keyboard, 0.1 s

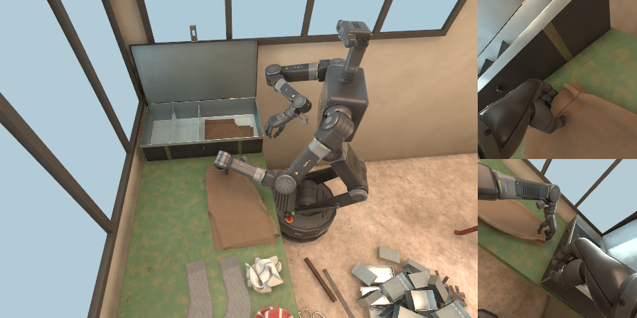R 179 955 954, -17 98 -3, -96 -18 -21, 10, tips 15 34 125, 21 59 126, 4 60 125, -12 60 122, -28 62 109. L -69 1116 849, 1 100 -6, 12 -6 -99, 29, tips 15 -25 124, 21 -77 126, 4 -62 126, -13 -62 122, -28 -63 109. Base. Camera 1933, 0 77 64, 100 0 0

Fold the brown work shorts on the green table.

L> s2 x10 thumb 0 -1 0 index 0 1 0 middle 0 2 0 ring 0 2 0 little 0 2 0
